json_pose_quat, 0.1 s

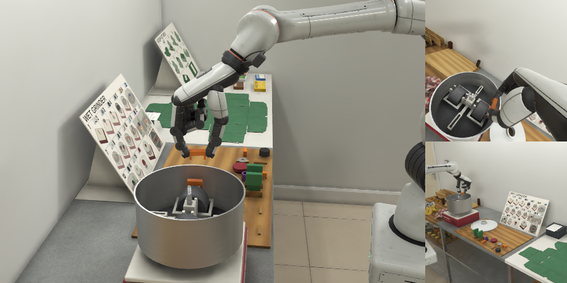R 587 273 1079, -6 16 -99, 95 32 -1, 16, tips 22 42 177, 22 94 178, 9 64 89, -14 60 80, -31 59 72. Base. Camera 266 1207 1541, 27 -87 -41, -95 -30 1
{"arm": {"position": [0.587, 0.273, 1.079], "rotation": [0.071, -0.583, -0.808, -0.047], "gripper": 0.016, "thumb": [0.022, 0.042, 0.177], "index": [0.022, 0.094, 0.178], "middle": [0.009, 0.064, 0.089], "ring": [-0.014, 0.060, 0.080], "little": [-0.031, 0.059, 0.072]}, "base": [0.000, 0.000, 0.000]}

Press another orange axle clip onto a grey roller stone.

{"arm": {"position": [0.585, 0.310, 1.060], "rotation": [0.067, -0.625, -0.776, -0.054], "gripper": 0.000, "thumb": [0.023, 0.054, 0.174], "index": [0.023, 0.082, 0.175], "middle": [0.009, 0.063, 0.090], "ring": [-0.014, 0.060, 0.079], "little": [-0.030, 0.059, 0.073]}}
